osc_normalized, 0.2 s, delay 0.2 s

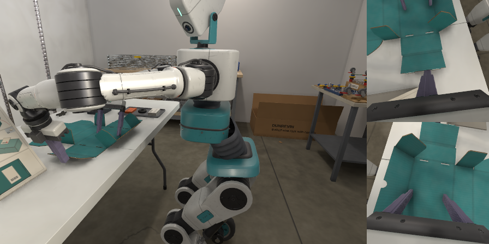R 521 -20 758, 1 38 -92, 100 -1 0, 100. L 523 276 772, -1 -35 -94, -100 3 0, 0. Base. Camera -34 842 1157, 19 -92 -33, -98 -21 2

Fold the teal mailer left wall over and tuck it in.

[0.000, 0.000, 0.000, 0.000, 0.000, 0.000, -0.57, 0.000, -0.131, 0.096, -0.104, -0.084, -0.137, 1.00, 0.000, 0.000, 0.000]
